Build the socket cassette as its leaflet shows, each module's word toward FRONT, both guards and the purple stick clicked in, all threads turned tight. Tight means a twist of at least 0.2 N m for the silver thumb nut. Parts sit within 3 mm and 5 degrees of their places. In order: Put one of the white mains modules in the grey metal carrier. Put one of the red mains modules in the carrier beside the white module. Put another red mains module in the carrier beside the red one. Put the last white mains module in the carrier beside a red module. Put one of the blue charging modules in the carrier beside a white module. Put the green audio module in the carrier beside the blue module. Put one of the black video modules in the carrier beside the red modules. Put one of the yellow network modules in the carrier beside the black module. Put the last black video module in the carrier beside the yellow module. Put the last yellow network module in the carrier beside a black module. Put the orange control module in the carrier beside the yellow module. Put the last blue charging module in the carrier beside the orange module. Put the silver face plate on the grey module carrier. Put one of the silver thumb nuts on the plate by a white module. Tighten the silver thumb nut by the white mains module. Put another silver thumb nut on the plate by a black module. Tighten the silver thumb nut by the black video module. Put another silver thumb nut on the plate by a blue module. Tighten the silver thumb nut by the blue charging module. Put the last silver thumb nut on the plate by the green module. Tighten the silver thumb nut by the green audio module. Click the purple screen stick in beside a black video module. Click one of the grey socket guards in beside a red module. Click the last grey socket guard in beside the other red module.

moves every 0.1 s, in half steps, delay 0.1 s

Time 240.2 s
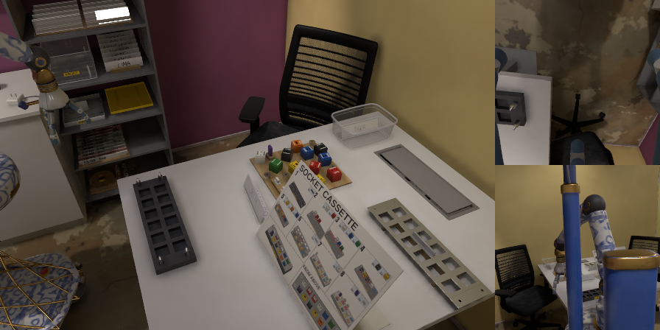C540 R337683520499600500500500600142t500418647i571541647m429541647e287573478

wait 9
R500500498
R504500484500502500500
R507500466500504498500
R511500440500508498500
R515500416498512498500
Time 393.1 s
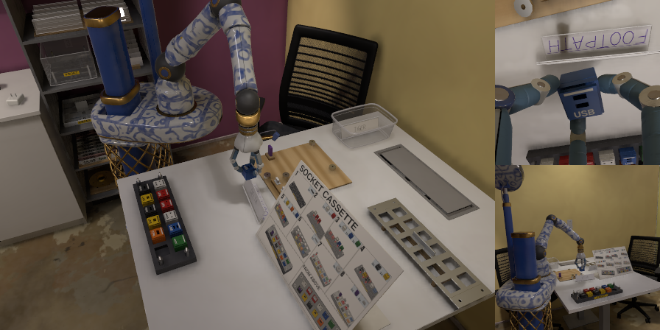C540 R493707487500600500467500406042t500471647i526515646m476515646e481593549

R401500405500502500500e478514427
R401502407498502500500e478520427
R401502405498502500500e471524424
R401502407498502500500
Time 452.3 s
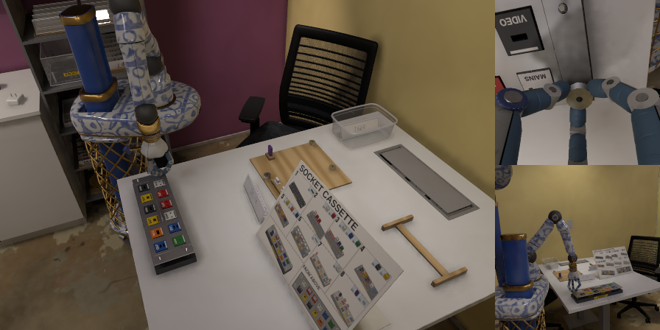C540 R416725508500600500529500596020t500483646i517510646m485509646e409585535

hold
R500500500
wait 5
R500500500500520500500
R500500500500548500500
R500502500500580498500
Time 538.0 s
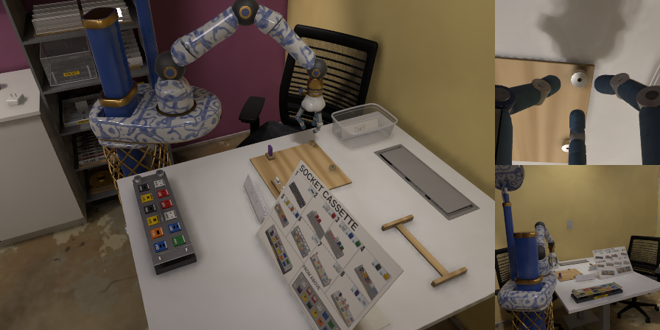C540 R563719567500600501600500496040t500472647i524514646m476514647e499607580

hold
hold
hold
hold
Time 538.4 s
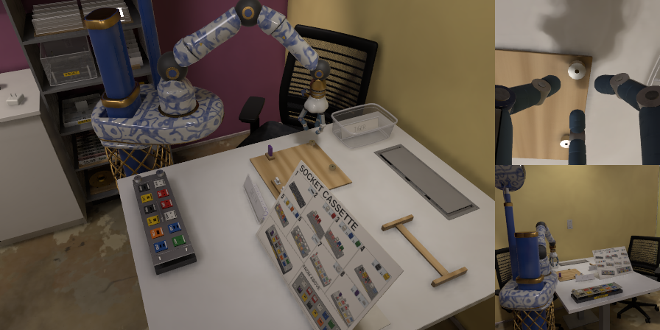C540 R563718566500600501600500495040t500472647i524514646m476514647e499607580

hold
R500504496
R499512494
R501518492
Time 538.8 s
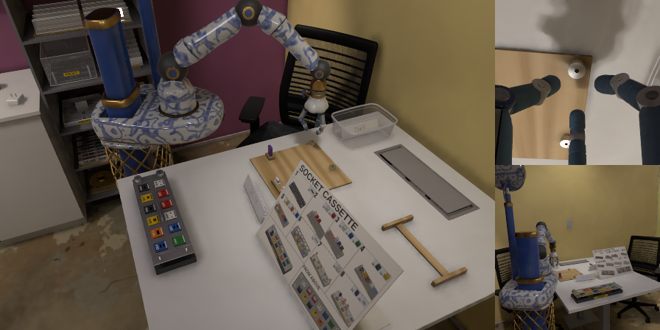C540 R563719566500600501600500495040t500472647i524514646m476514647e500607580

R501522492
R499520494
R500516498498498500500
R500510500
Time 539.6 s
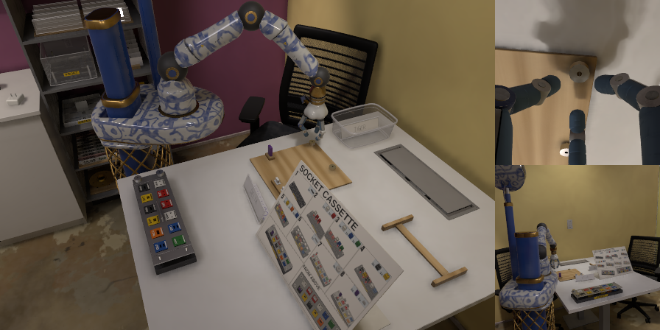C540 R563724564500600500600500496040t500472647i524514646m476514647e501610579

R500512504
R501520506
R499526506
R499530506
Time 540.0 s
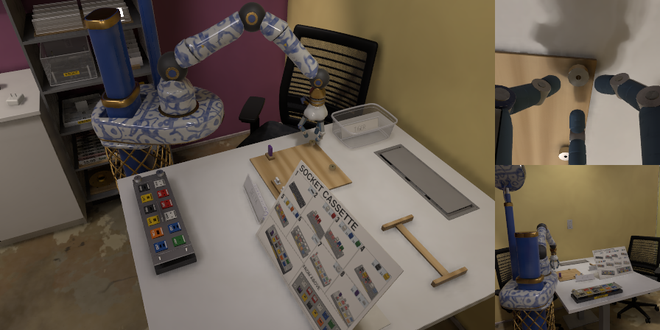C540 R563728565500600500600500496040t500472647i524514646m476514647e503612579

R499532504
R500528502
R500522500
R500514500
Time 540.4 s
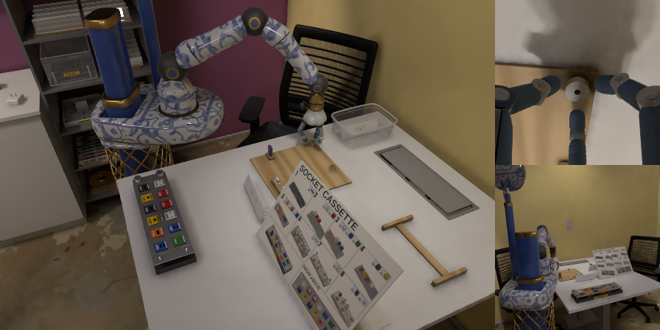C540 R563734566500600500600500496040t500472647i524514646m476514647e504616579

R498510500
hold
hold
hold
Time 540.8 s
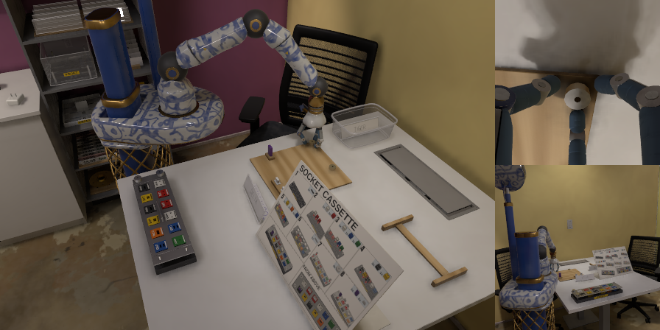C540 R563736566500600500600500496040t500472647i524514646m476514647e505617579

hold
Rt500503500i498499500m503499500
Rt500505500i496498500m505497500
Rt500505500
Rt500505500i496498500m505497500
Rt500505500i496498500m505497500
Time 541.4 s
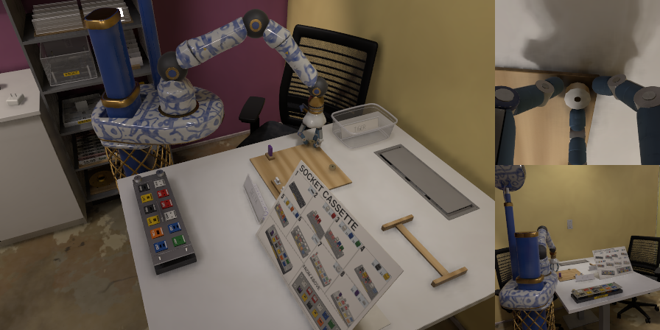C540 R563736566500600500600500496031t500477647i521512646m480511647e505617579

Rt500505500i496498500m505497500
Rt500505500i496497500m505497500
Rt500503500i496497500m503498500
Rt500503499i497498499m505498498
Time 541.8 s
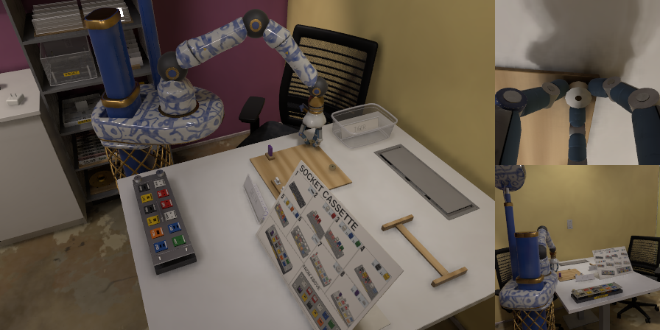C540 R563736566501600500600499496023t500481647i518510647m484509648e505617579

Rt500507497i492495496m510495495
Rt500510495i488493493m513492492
Rt500508496i490495495m510494494
R500498500
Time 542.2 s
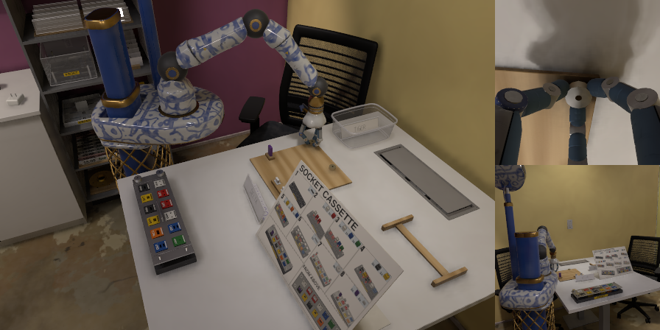C540 R563736566500600500600500496020t500482646i517510646m485509646e505617579

R500490500t500507497
R500480498
R495468493500498502500
R486458484500494502500
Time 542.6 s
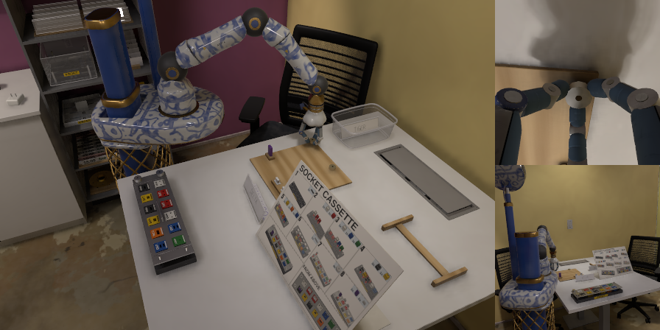C540 R563732566500600500600500496020t500482646i517510646m485509646e504614579

R470452465500490500500
R453450447500486500500
R437454427500480500500
R422460411498476502500t500509496i488493494m511493494
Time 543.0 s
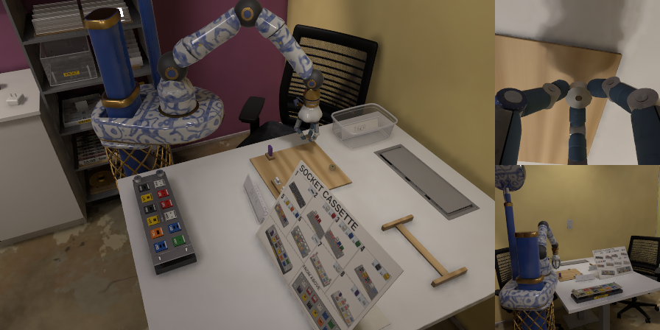C540 R553722555501600500600499507020t500482646i517510646m485509646e497602572

R415464402498474502500t500510495i487493493m512492493
R413468398500472502500i486492493m513492493
R413476398500472502500
R411482398500472502500i487492493
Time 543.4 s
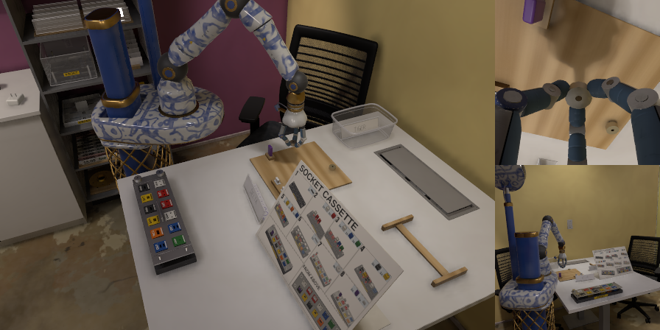C540 R535715534501600500596499527020t500482646i517510646m485508646e486592559

R409486396498474502500
R409490396498474502500e457482447
R411492398500474502500e459488447
R411492396500472502500
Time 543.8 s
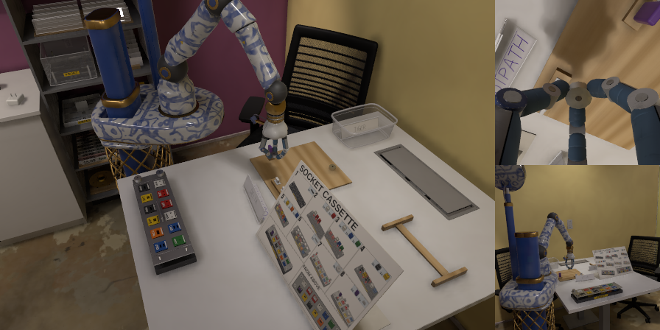C540 R516713512501600500589499545020t500482646i517510646m485508646e476587546

R411494396498472502500
R411494396498472502500
R411494396498472502500
R409494396500474500500
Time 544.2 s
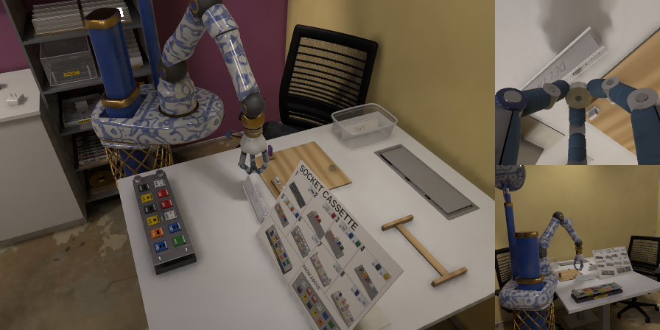C540 R497711490500600500578500563020t500482646i517510646m485508646e466587534

R411494398500474500500
R411494398498474502500
R411494398498472502500
R409494398498474500500
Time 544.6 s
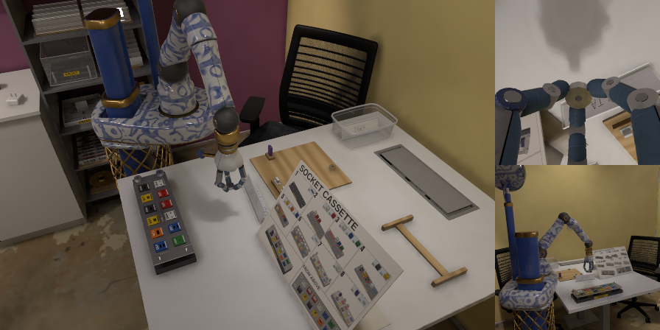C540 R478710469500600500564500577020t500482646i517510646m485508646e455590521

R409494396498474500500
R411494396500472500500
R411494398500472500500
R409494398498474500500
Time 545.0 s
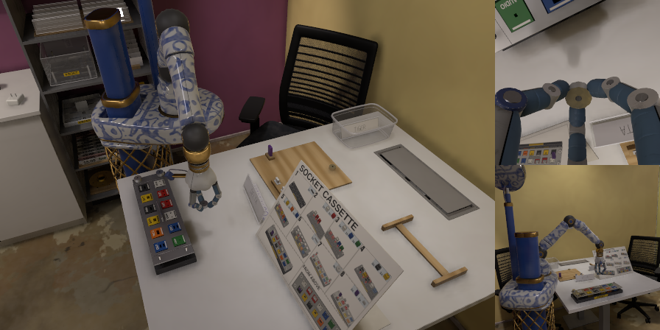C540 R458709447500600501547499588020t500482646i517510646m485508646e443597509

R411492398498474500500
R413494400498474500500
R420504409498476500500
R432512422498480500500
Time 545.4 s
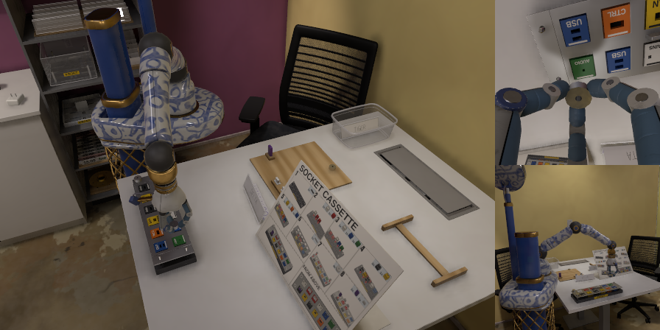C540 R440708426501600501529499596020t500482646i517510646m485508646e432610498

R451520444498486502500
R469526464498490500500
R488526481
R497520492t500508496i488494494m511494495
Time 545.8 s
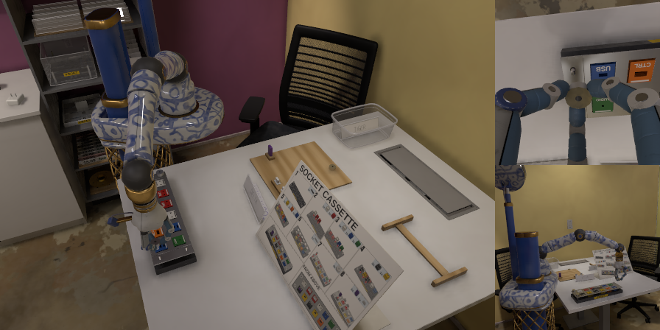C540 R432713417501600501521499598020t500482646i517510646m485508646e428622493

R502512498t500507497i490495495m508496496
R502504500498500502500
hold
Ri491494495m509495496
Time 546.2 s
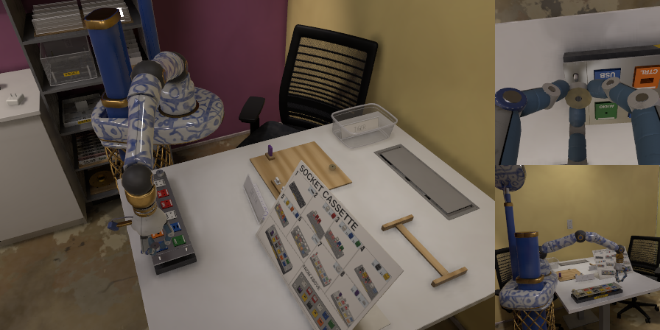C540 R432715417500600500521500598021t500482646i517510646m485509646e429623492

hold
R502508500
R504518500
R506524497
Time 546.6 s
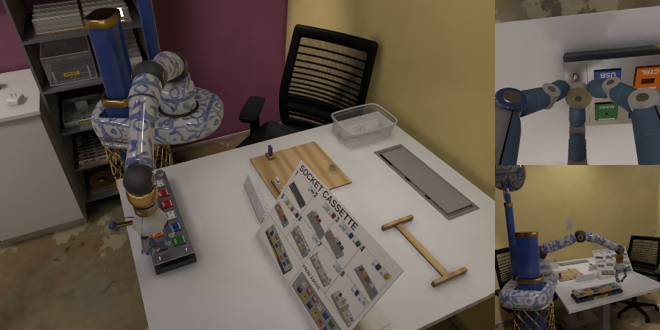C540 R432717417500600500521500598021t500482646i517510646m485509646e429624492

R506522497
R504514500
hold
hold
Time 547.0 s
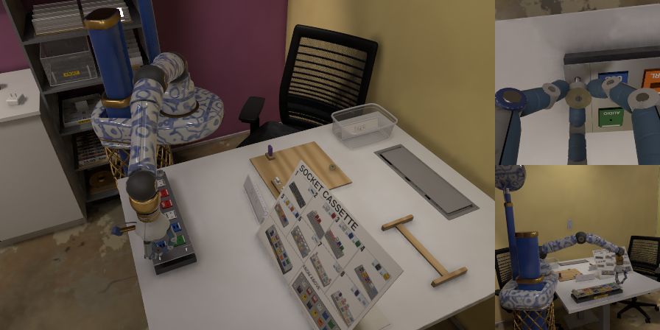C540 R433720416500600500521500598021t500482646i517510646m485509646e429626491

hold
R500500498
R498504498
R498508500
R498508500
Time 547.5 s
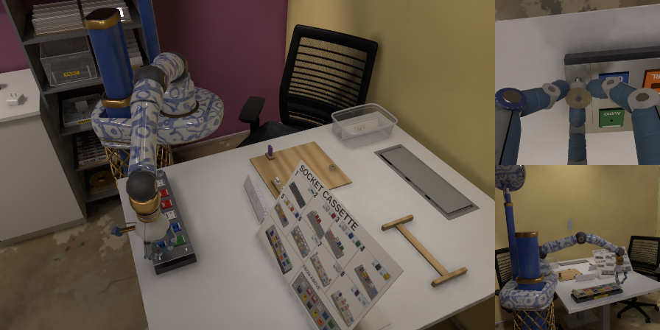C540 R433721416500600500521500598021t500482646i517510646m485509646e429626491

R500506500
R500506500
R500508500
R500510500
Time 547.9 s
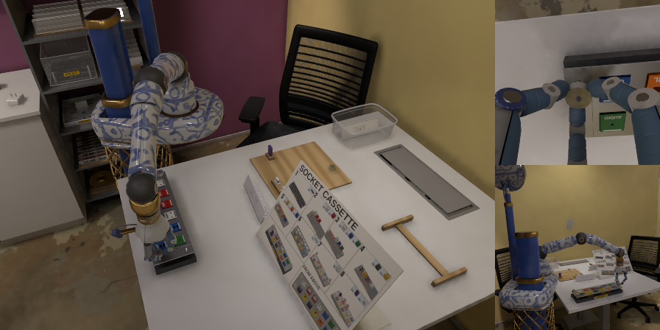C540 R433722416500600500521500598021t500482646i517510646m485509646e429627491

R500510500
R500512500t500508496i490494495m511494495
R500508500t500507497i491495496m509495496
hold
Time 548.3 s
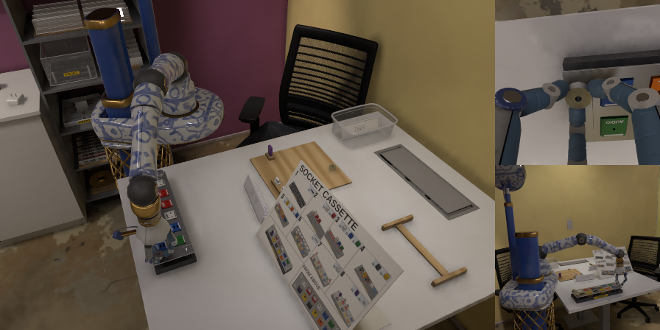C540 R433725416500600500521500598020t500482646i517510646m485509646e429629490

Ri491494496
hold
hold
R498500500500522500500
R498500500500548498500
